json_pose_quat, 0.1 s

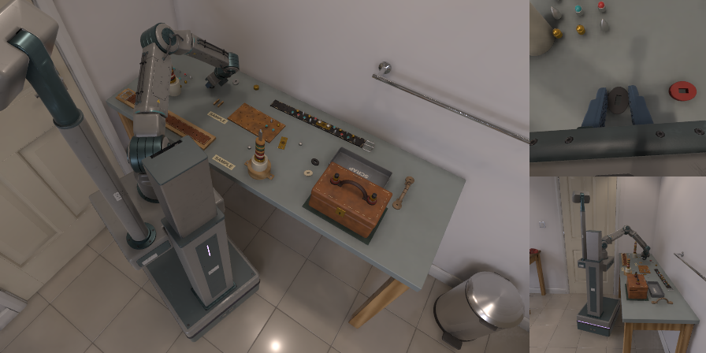R 466 -476 31, 59 13 -80, 21 -98 0, 27. Base. Camera -650 170 1118, 42 -38 -82, -64 -77 3
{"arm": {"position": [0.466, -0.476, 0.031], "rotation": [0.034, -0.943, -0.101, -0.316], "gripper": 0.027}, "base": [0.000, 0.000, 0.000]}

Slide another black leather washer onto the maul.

{"arm": {"position": [0.435, -0.469, 0.062], "rotation": [0.036, -0.942, -0.110, -0.316], "gripper": 0.017}}
